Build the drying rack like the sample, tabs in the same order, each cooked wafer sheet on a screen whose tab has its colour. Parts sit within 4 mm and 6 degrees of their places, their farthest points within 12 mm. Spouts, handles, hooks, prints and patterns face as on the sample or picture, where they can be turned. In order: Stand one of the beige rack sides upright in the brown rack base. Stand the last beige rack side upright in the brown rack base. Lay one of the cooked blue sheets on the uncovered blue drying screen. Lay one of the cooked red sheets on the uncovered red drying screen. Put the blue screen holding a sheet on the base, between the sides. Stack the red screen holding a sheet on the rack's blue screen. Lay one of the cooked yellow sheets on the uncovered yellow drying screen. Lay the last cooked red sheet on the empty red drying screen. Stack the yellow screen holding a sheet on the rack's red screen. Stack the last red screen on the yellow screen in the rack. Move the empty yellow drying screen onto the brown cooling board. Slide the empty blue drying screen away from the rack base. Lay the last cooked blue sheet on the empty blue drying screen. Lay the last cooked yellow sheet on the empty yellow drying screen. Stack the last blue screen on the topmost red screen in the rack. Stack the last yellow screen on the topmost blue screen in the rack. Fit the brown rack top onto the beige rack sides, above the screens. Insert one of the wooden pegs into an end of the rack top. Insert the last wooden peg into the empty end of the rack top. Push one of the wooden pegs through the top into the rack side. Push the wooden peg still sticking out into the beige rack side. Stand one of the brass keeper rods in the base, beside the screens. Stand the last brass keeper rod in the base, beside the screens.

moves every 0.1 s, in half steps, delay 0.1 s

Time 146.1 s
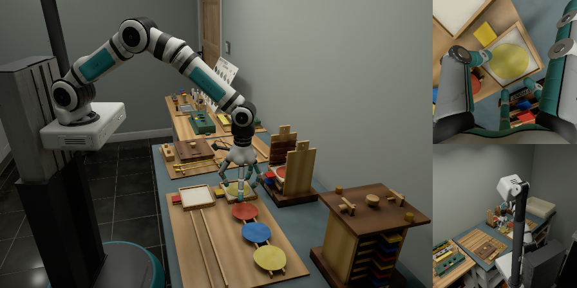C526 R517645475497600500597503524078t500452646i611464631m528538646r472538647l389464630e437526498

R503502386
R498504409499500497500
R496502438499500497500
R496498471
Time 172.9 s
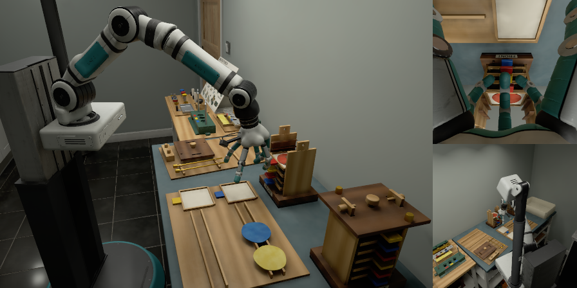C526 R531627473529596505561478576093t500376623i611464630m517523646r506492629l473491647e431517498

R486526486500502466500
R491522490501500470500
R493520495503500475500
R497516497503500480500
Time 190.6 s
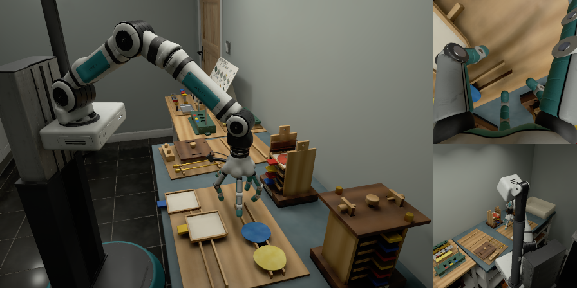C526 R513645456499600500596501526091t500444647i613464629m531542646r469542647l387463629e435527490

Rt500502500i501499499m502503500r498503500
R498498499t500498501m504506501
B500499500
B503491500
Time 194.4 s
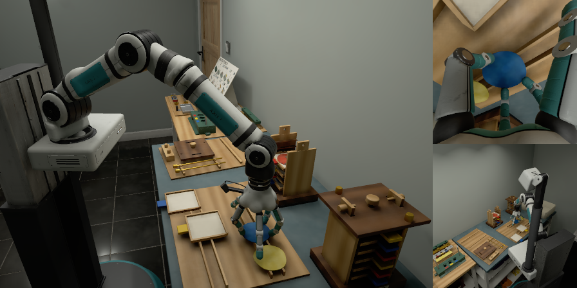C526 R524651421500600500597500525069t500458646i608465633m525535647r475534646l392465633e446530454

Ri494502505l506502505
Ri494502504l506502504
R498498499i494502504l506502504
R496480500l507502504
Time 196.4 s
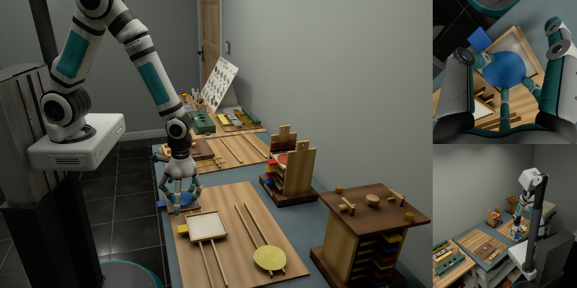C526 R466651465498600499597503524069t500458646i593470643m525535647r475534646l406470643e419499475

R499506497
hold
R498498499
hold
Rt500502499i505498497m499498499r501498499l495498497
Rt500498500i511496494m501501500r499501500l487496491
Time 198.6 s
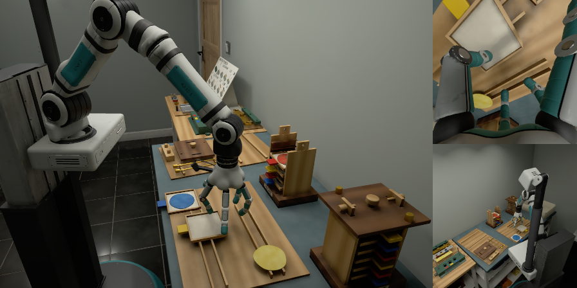C526 R505640430498600500597502524078t500453646i613463629m528538647r472538646l387463629e433512460

R576510409499500497500
R568512413
R556512416
R545512427499500497500
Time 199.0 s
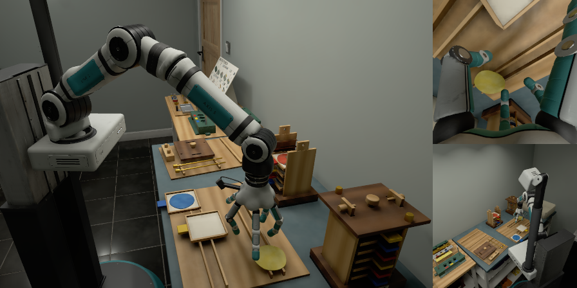C526 R522643410499600500597501524078t500453646i613463629m528538647r472538646l387463629e444529450

R530508443
R516504463
R505500482499500497500
hold
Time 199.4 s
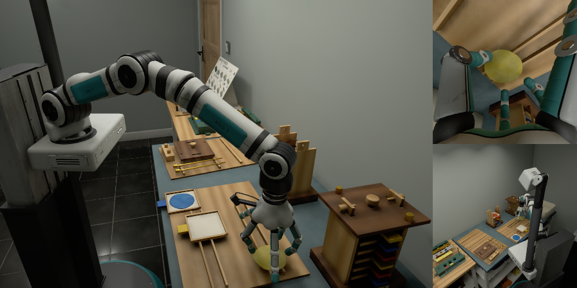C526 R530645398499600500597501524078t500453646i613463629m528538647r472538646l387463629e448542444

R499498502
hold
R500500500t500497500m501502500r499502500
R499512502t500495500m503504500r497504500
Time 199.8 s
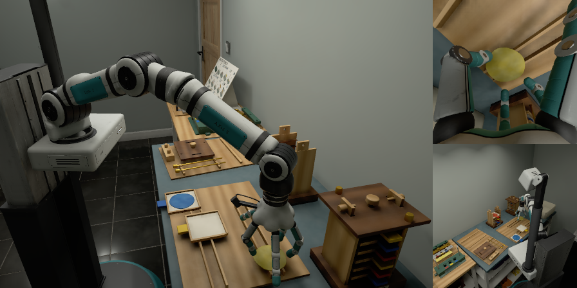C526 R530645397500600500597500524078t500453646i613463629m528538647r472538646l387463629e448543443

R499524502
R499528502
R499522502
hold
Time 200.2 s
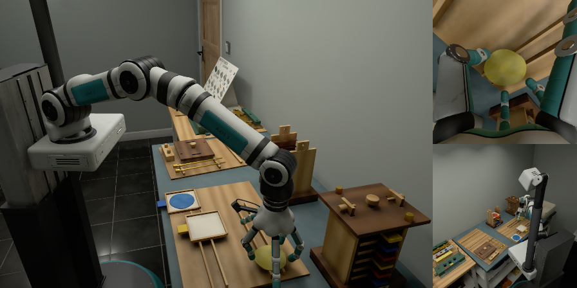C526 R531650397500600500597500524087t500449646i613463629m530542646r470542646l387463629e449545443

R497502501
hold
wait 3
R499498504
hold
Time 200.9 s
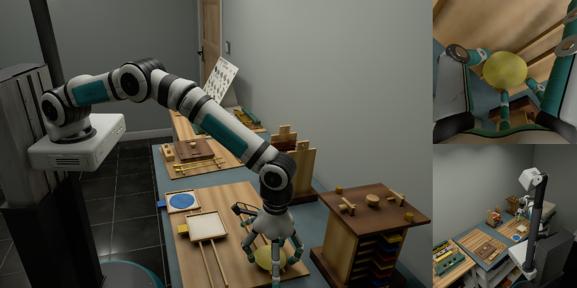C526 R531651397500600500597500524088t500448646i613463629m531542646r469542646l387463629e449546443

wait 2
Rt500503500m498497500r502497500
Rt500506500m496494500r504495500
Rt500510500m494492500r506492500
Rt500511500m493491500r507491500
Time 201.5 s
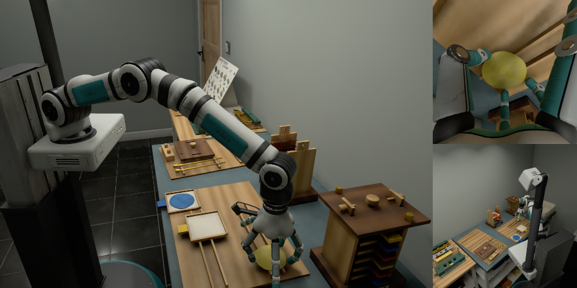C526 R531651397500600500597500524083t500451646i613463629m529540647r471540646l387463629e449546443

Rt500499500m499500500r501500500
Rt500504499i497501503m497496499r503496499l502501502
Rt500504499i494502505m497496499l506502505
Rt500506499i494502505m497495499r503496499l507502506
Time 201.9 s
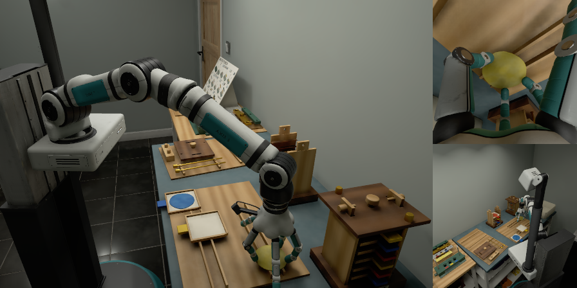C526 R531651397500600500597500524070t500457646i613463629m525535647r475535646l387463629e449546443

Ri494502505l506502505
Ri494502505l506502505
Ri494502505l506502505
Ri494502504l506502504
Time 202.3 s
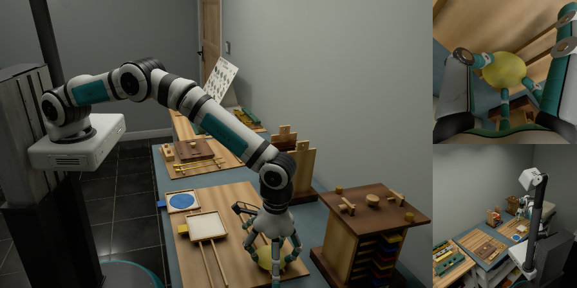C526 R531651397500600500597500524069t500458646i605466636m525535646r475535646l395466636e449546443

R496488500i494502504l503501502
R496468500500498500500
R486456509i495502503l502501501
R465458523
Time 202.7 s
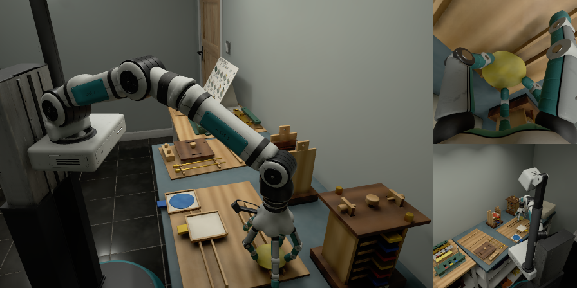C526 R530648397500600500597500524069t500458646i598468640m525534646r475535646l400467640e449544443

R446470539
R431486551i498501501l503501502
R421496562501500503500
R412500567
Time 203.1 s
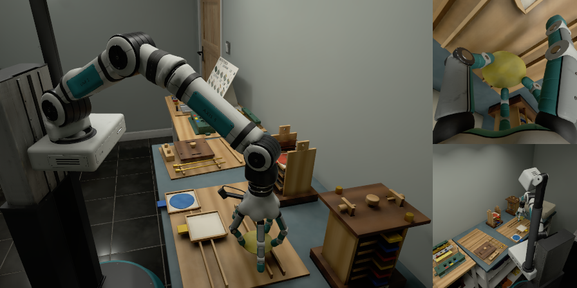C526 R520643404500600500597500525069t500458646i595469642m525534646r475535646l403469641e442529447

R406500571
R398502574499500504500
R402504571
R414510563
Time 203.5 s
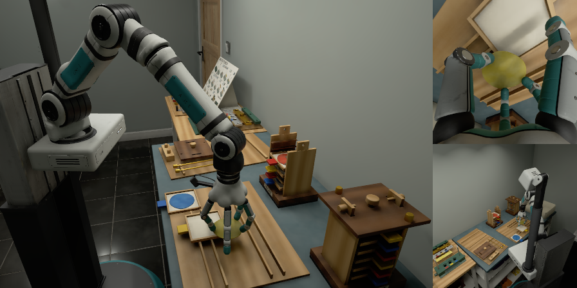C526 R500643419499600499597501525069t500458646i594470643m525534646r475535646l405469643e432513455

R440520543
R471528521501500503500
R492526505
hold
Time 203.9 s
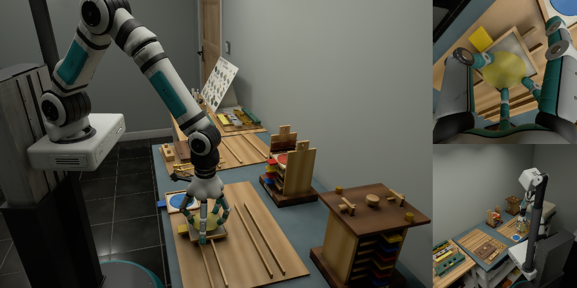C526 R487647429498600499597502525069t500458646i594470643m525534646r475534646l405469643e428508459

R498500499
hold
hold
Rt500504499i501499499m497496499l498499499
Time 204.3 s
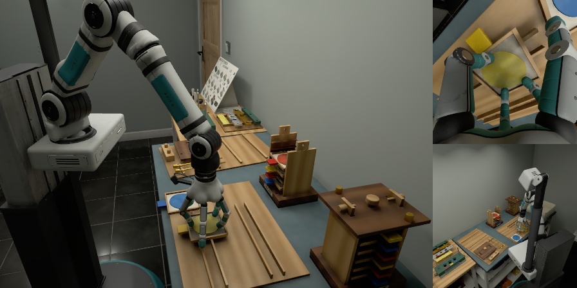C526 R487649429498600499597502525069t500458646i594470643m525534646r475534646l405469643e429509458

Rt500501500i509497495m499499500r501500500l492497494
Rt500497500i515495490m502503500r498503500l489496492
Rt500495500i515495489m503504500r497504500l489496492
Ri510497492l489496491
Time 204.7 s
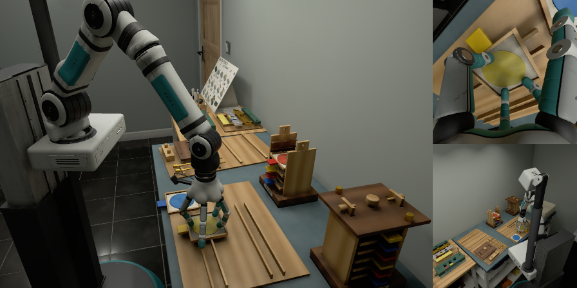C526 R487649429498600499597503525071t500456646i604466637m526535647r474536646l397466637e429509458

Ri506498494
R498490499l496499496
R498476499l497499497
R497466501l496499497
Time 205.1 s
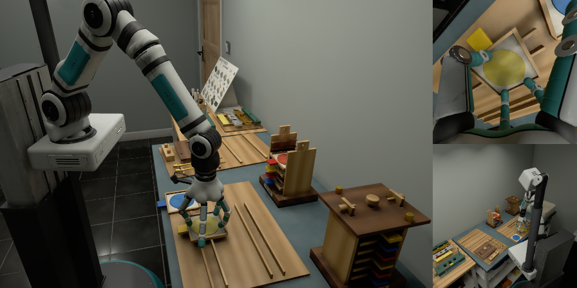C526 R487648429498600499597503525079t500453646i612464630m528538647r472538646l390464632e428509458

R497464501i501500500
R497472501l498500498
hold
hold
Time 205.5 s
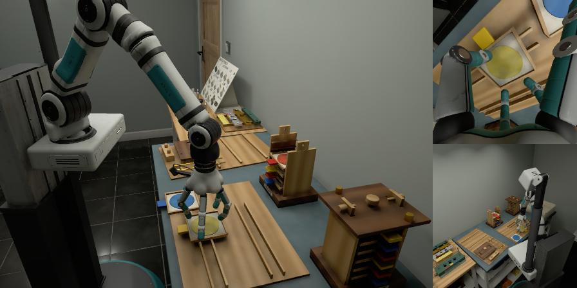C526 R487641429498600499597502525079t500453646i613463629m528538647r472539646l387463629e425505460

hold
hold
R498498499t500484500i504498495m494491500r506491500
Rt500482501m495492501r504494502l510503508
Rt500475499i504498495m494492501r505493502l515505512
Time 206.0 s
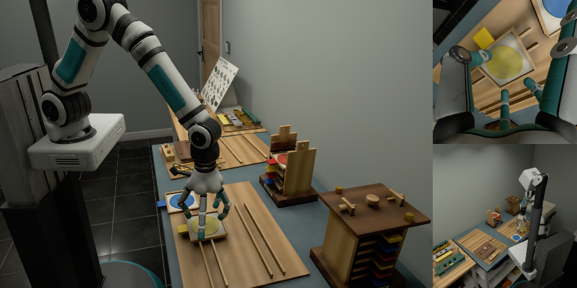C526 R487641429498600499597503525079t500449647i613463629m527537647r473537646l387463629e425505460

Rt500472495i505499494m494492500r507491500l516505511
Rt500472492m494492499r508489498l516505510
Rt500477493r508489497l517505509
Rt500485495r508489496l517506508
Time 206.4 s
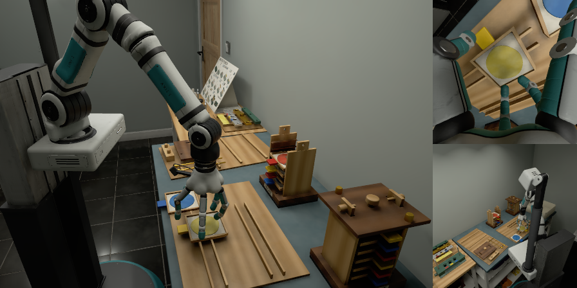C526 R487641429498600499597503525084t500415643i614463628m519526647r481526647l404469641e425505460

Rt500490497r508490496l518506507
Rt500491497r507490496l518506506
Rt500492497r507491496l518506504
Rt500492497r507491496l518506503
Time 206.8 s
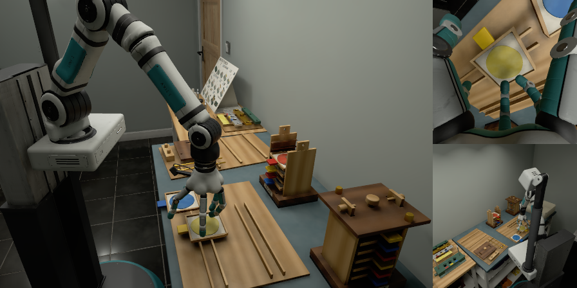C526 R487641429498600499597503525083t500398637i614463628m517523646r490514643l425476650e425505460

Rt500492496r507491496l519506502
Rt500492495r506491495l519506501 B499501500
Rt500492494r506491494l518506499 B495506500
Rt500493495r506491493l517505498 B487515500
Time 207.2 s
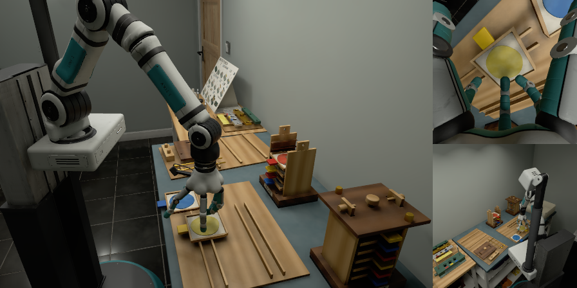C526 R487641429498600499597503525081t500387632i614463628m517523646r498504638l447483654e425505460

Rt500494495r506491493l513504498 B479524500
Rt500494495l511503497 B472532501
Rt500494495l508503497 B468537501
Rl506502497 B467538500
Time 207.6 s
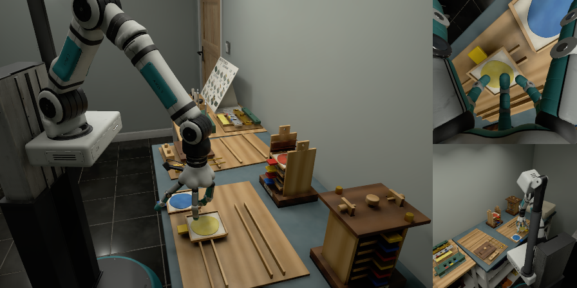C526 R479641438498600499597503525087t500382628i614463628m517523646r504494631l464488651e417505470

Rt500497497l505502497 B470535500
Rt500500499l504501497 B475529501
B482520501
Rt500499499 B491510500
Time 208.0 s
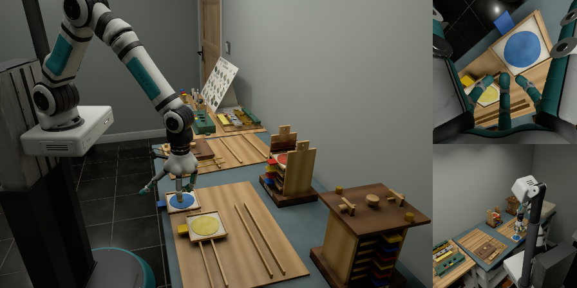C526 R467641455498600499597502525092t500377624i614463628m517523646r505492629l472491647e405505486

hold
hold
hold
hold
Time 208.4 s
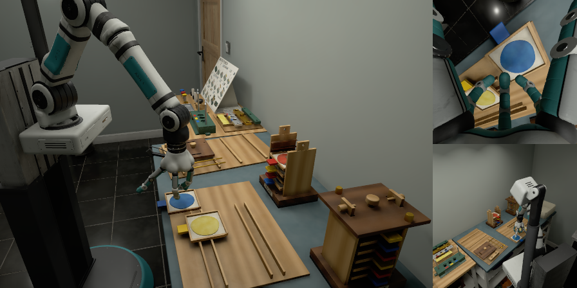C526 R465641457498600499597502525092t500376623i614463628m517523646r505492629l473491646e403506488

hold
hold
hold
R490502503501492496500
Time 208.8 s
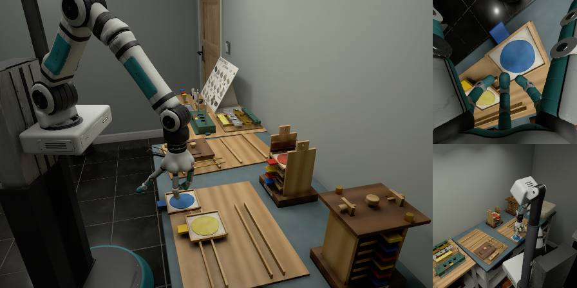C526 R465641457498600499597503525092t500376623i614463628m517523646r505492629l473491646e403505488

R483508506504482495500
R474512507505470491500
R464516510505462487500
R456516509504456484500
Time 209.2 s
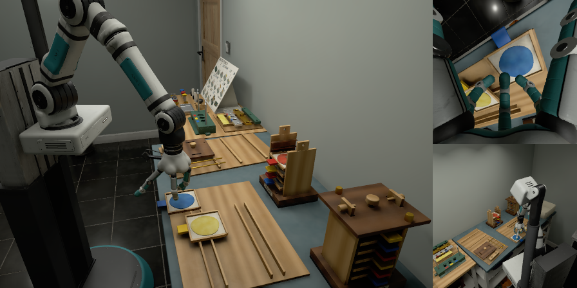C526 R462643458501600502593498537092t500376623i614463628m517523646r505492629l473491646e401504488

R454516508499454485500
R455514506497456486500
R457512505496462488500
R465508502495472492500
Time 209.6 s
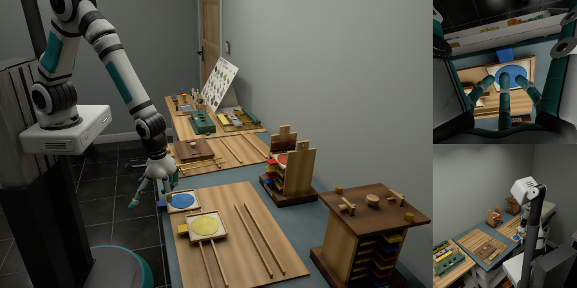C526 R453647460511599504575489565092t500376623i614463627m517523646r505492629l473491646e396501487

R475506499495480496500
R485502499497490497500
hold
hold
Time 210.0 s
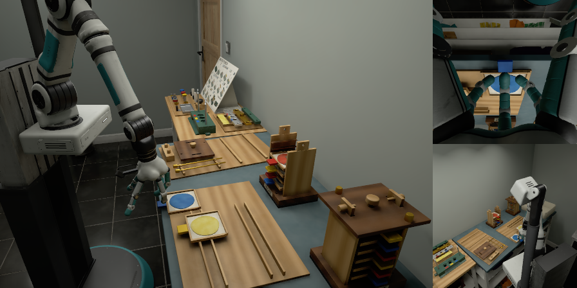C526 R448648460515599503564488576092t500376623i614463627m517523646r505492629l473491646e393500487

hold
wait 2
R500500500
hold
hold
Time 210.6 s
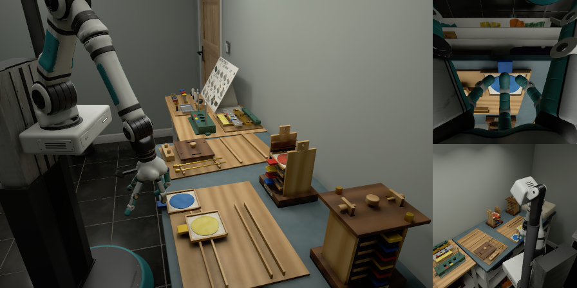C526 R448649460516599503564488576092t500376623i614463627m517523646r505492629l473491646e393500487

hold
R497516501
R497532501
R498534499500498500500
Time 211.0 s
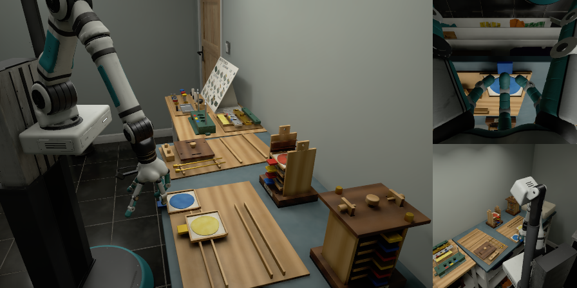C526 R448650460516599503564487576092t500376623i614463627m517523646r505492629l473491646e394501486

R496526499
R496514500500500500500
hold
hold
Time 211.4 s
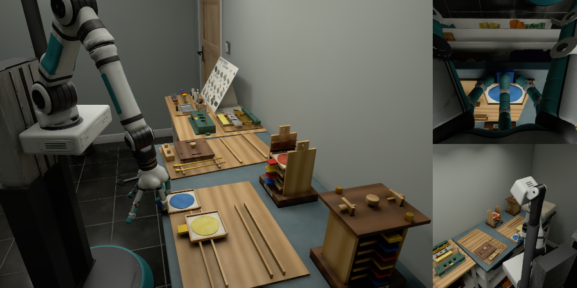C526 R448656460515599503563488576092t500376623i614463627m517523646r505492629l473491646e398504484

hold
Rm495494501r499502504l507503501
Rl509503499
Rm492490496l512504496
Rm491487493l515505493
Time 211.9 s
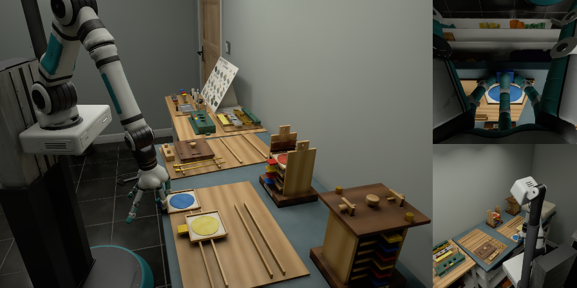C526 R448656460515599503563488576088t500376623i614463627m514520648r504494633l478493647e398504484

Rm490487492l515505492
Rm490489493l514507492
hold
Rr499501501
Rr499502501l512508493
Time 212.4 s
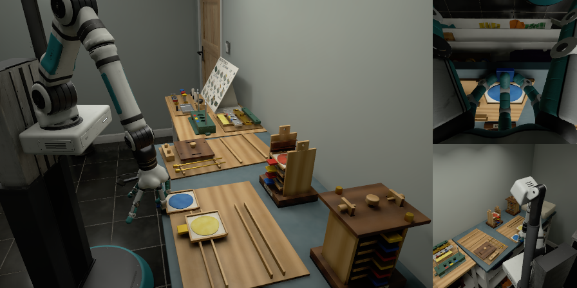C526 R448656460515599503563488576087t500376623i614463627m515516647r504494633l481491646e398504484

Rr498502501
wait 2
R498484499501500496500
R498470499502500494500
R496466500502500494500
R497470501502500494500r501499500
